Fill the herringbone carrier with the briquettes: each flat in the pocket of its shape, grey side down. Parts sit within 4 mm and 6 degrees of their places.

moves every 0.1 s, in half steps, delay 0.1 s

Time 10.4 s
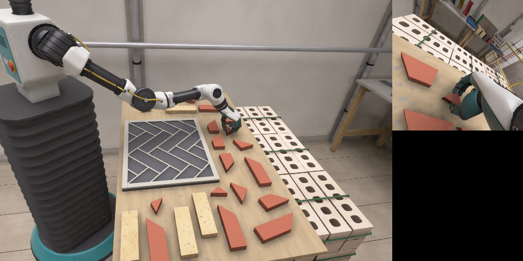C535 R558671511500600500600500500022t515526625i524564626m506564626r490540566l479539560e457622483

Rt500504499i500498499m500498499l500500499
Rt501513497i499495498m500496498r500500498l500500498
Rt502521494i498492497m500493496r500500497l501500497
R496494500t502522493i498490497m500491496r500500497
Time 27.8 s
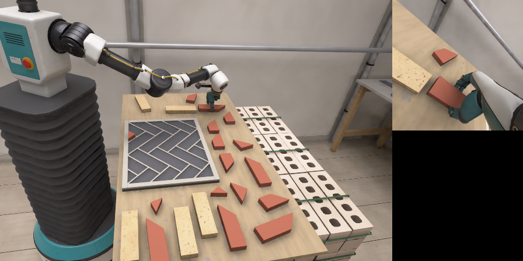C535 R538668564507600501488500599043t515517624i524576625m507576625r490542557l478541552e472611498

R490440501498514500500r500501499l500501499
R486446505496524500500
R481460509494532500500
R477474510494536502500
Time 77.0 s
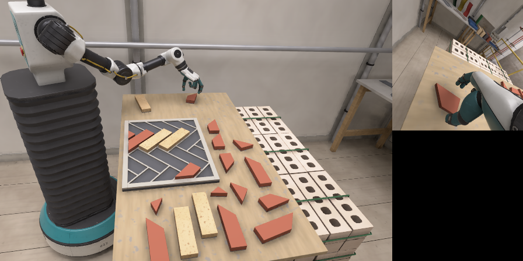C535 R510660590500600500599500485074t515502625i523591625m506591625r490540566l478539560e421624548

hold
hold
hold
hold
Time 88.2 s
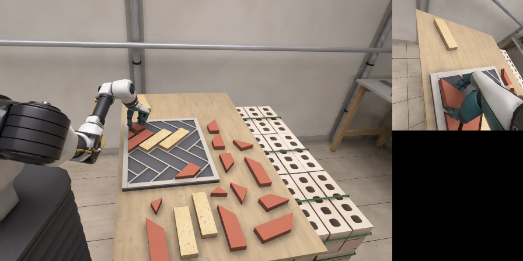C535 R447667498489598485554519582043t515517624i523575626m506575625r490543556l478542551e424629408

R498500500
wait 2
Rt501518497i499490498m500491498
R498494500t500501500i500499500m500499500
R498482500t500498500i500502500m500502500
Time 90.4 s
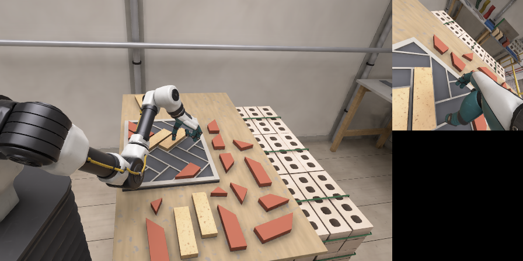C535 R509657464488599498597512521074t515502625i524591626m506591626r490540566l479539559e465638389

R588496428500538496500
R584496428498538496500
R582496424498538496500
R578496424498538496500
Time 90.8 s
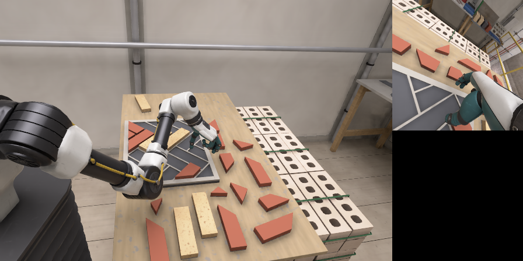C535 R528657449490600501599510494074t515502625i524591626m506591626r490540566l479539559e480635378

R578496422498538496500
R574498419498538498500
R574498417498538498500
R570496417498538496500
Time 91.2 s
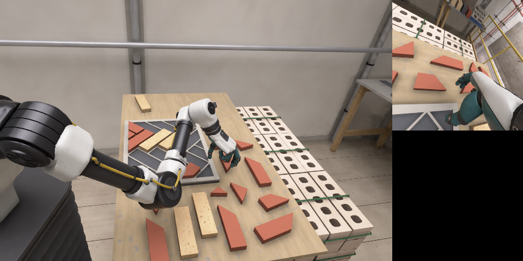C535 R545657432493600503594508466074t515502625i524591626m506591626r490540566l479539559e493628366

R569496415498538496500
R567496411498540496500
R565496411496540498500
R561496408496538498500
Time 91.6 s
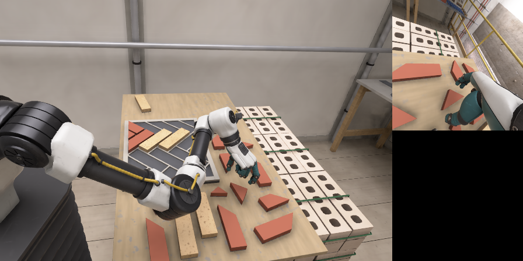C535 R560657413497600503581505441074t515502625i524591626m506591626r490540566l479539559e503617354

R559496406496538498500
R557498404496538498500
R553502406498538498500
R547510409498536498500
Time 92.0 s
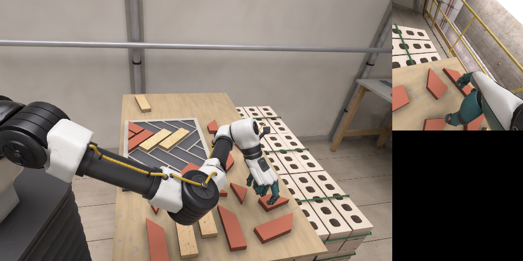C535 R573657394498600502561502421074t515502625i524591626m506591626r490540566l479539559e511604345

R540516417496532498500
R529518434496524498500
R515516455498516498500
R504506476498508500500
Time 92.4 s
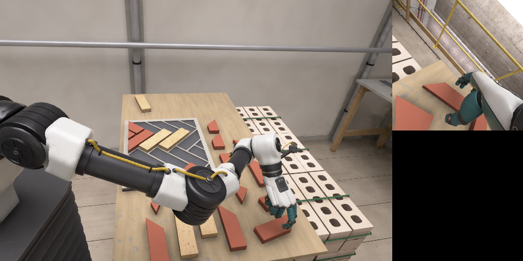C535 R582661378500600500543501410074t515502625i524591626m506591626r490540566l479539559e511602344

hold
hold
hold
R494496500
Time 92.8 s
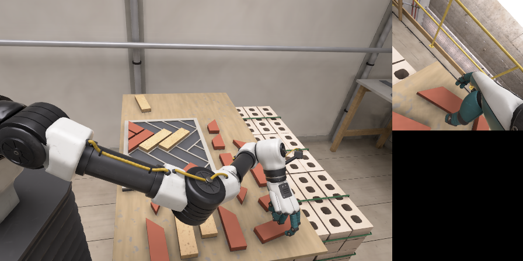C535 R583662376500600500541500409074t515502625i524591626m506591626r490540566l479539559e511603345

R494498500t500504500i500497500m500495500
R494510500
R492524499t500504500i500497500m500495500
R492532499t500504500i500497500m500495500
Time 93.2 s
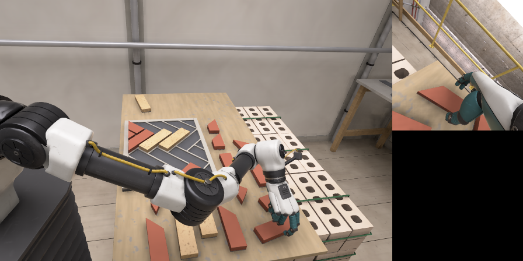C535 R582665376499600500541500409066t515506625i524588626m506586626r490540566l479539559e510606346

R494530500500500498500i500496500m500495500
R494522500t499504500m500495500
R494514498t499504500i500496500m500495500
Rt500504500i500496500m500494500
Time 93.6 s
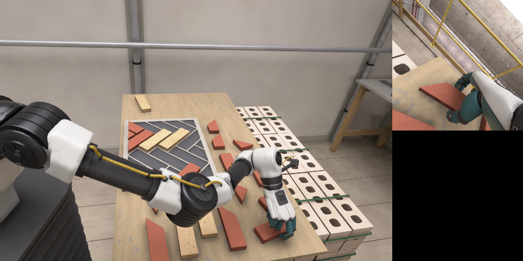C535 R582671376500600500541500409058t515510625i524585626m506581626r490540566l479539559e508610348

Rt500504500i500496500m500494500
Rt500504500i500495500m500499500
Rt500504500i500495500m500500499
Rt500504500i500495500
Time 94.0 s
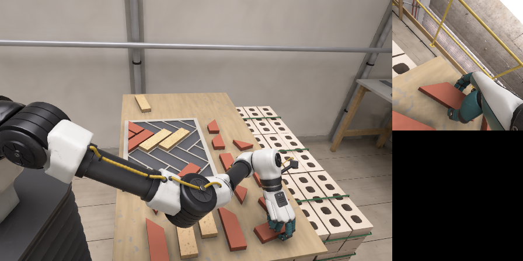C535 R582671376500600500541500409048t515515625i524578626m506578626r490540566l479539559e507611348

Rt500504500i500494500
Rt500506499i499496499m500495499
Rt501519496i499490498m500489497r500500498l500501498
Rt503531491i498484496m500484495r500500497l501500497
Rt503534490i498483496m499484495r500500497l501500497
R494492500t503534490i498481496m499482495r500500497l501501497
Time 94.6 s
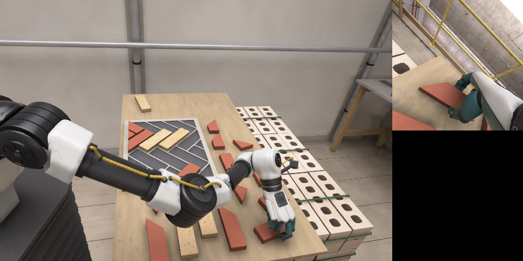C535 R582672376500600500541500409044t515518624i524576625m506576625r490540563l479539557e507611348

R492492499r500500497l501500498
Rr500500497l500500498
Rr500500497l500500498
R496492500
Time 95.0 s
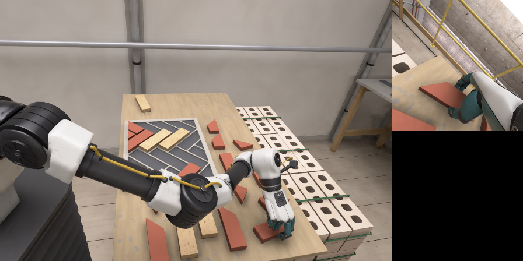C535 R582671376500600500541500409043t515517624i523576625m506576625r490540560l479539554e508611347

Ri499482496r500501498l500501498
R494486500
R494472500
R494452502r499501498l500501499
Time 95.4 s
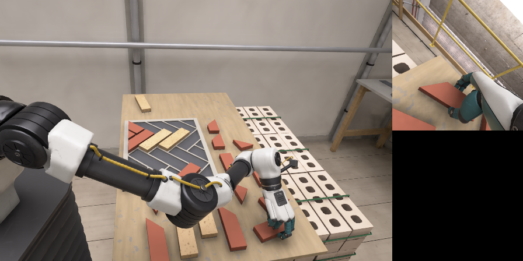C535 R582669376500600500541500409043t515517624i524576625m506576625r490541558l479540552e508609346

R491436511502496500500
R481434533502486500500
R467444562502476502500r500502499l500501499
R457464585502470502500
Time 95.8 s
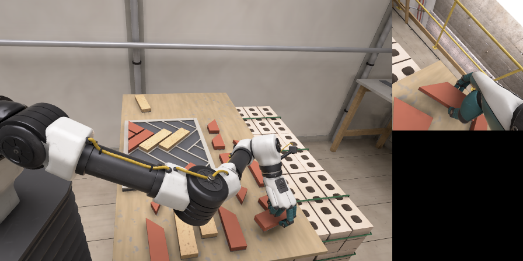C535 R579658383500600501550501413043t515517624i524576625m506576625r490542556l478542551e512600343

R453482597504464502500
R446494602504462502500
R444496602504462502500
R442496600504462502500
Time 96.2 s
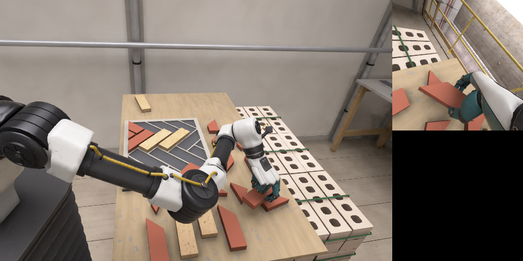C535 R569656404498600503571504430043t515517624i524576625m506576625r490543556l478542551e506613353

R443496596502460502500
R441496594502460502500
R439496596502462504500
R435496595502462504500
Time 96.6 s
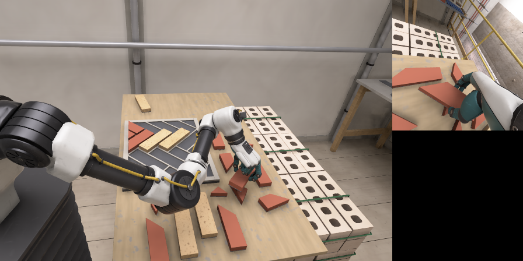C535 R556656425494600503588506453043t515517624i524576625m506576625r490543556l478542551e496624366

R433496591502462502500
R429496589504460502500
R429496587504460504500
R425496587502460504500
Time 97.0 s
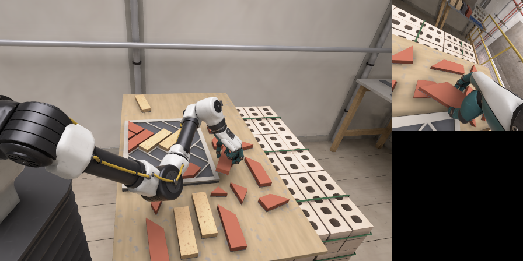C535 R542656444491600502597509480043t515517624i524576625m506576625r490543556l478542551e486630379

R424496582500462504500
R422496582500462504500
R420496580502462504500
R416498578502462504500
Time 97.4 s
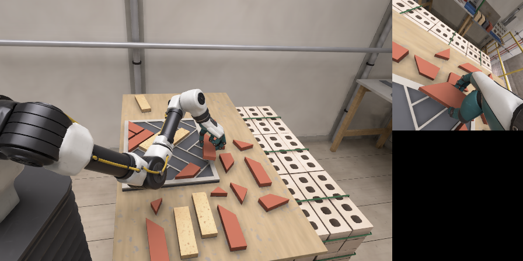C535 R526656461488599499599512508043t515517624i524576625m506576625r490543556l478542551e473632391

R416496574500462504500
R412496574500462504500
R413496570500462504500
R409496569500462504500
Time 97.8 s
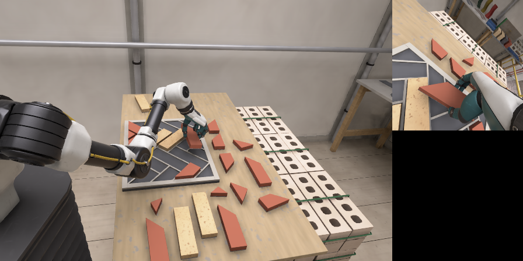C535 R507656476486599494592516535043t515517624i524576625m506576625r490543556l478542551e461631400

R409494567500464502500
R405496565500464502500
R405496561500464504500
R403496559500464504500
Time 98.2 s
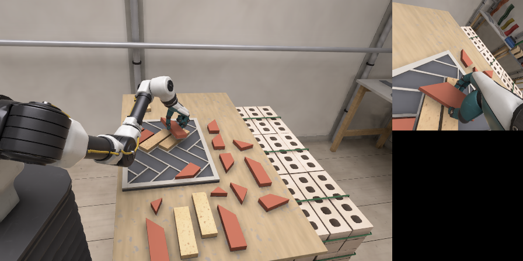C535 R488656490486598490580518558043t515517624i524576625m506576625r490543556l478542551e449627408

R401496559500462504500
R404500555498464502500
R408504549498468502500
R423506540500474502500
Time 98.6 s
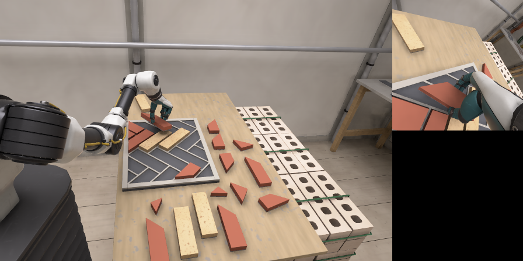C535 R468657502487598484561520576043t515517624i524576625m506576625r490543556l478542551e438621415

R442506528500480502500
R463502515500488502500
hold
R496494502
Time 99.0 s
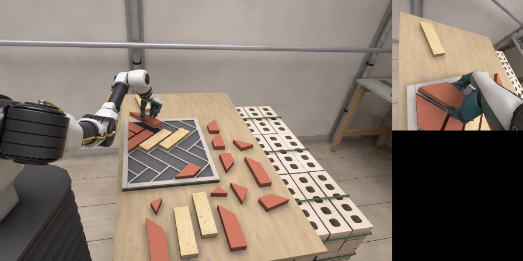C535 R460659506488598482553522582043t515517624i524576625m506576625r490543556l478542551e435618417

hold
hold
R498504498498500498500
R500514498
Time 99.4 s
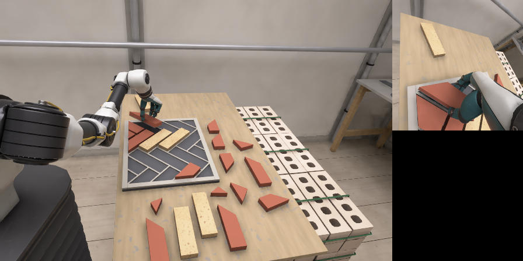C535 R460659506488598482553521582043t515517624i524576625m506576625r490543556l478542551e435618417

R500522498498500500500
R502522498498500500500
R500520498
R500514500
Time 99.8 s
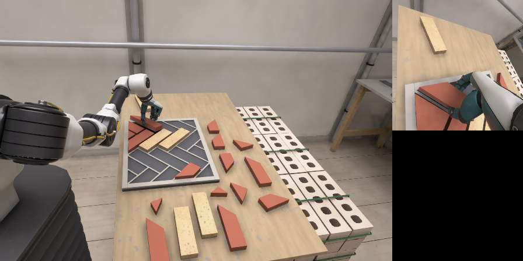C535 R461665506488597481553523582043t515517624i524576625m506576625r490543556l478542551e435618417

R500510500
R500504500
hold
R498496500
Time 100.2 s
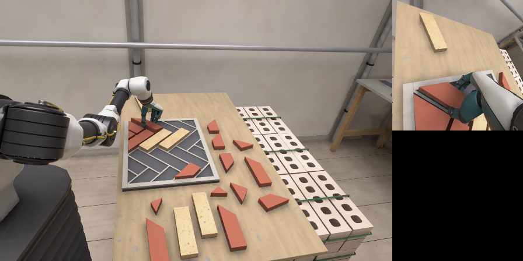C535 R461667506488597481553523582043t515517624i524576625m506576625r490543556l478542551e435618417

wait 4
R500498500
R502498500
Rt503535489m500484495
hold
hold
Rt501518496i499491498m499492498
R500494500t499500500i499500500m499500500
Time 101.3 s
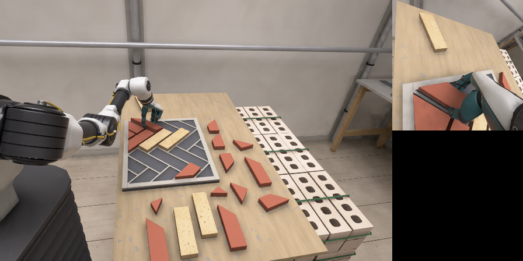C535 R461667506488597481553522582044t515516624i524575625m507575625r490543556l478542551e435618418

R500482498t500498500i500502500m500502500
R502468496t500497500i500504500m500504500
R513458485500508500500t500491500i500510500m500510500r500499502l500499501
R528456470500516500500t500486500i500514500m500514500r500497503l501497503
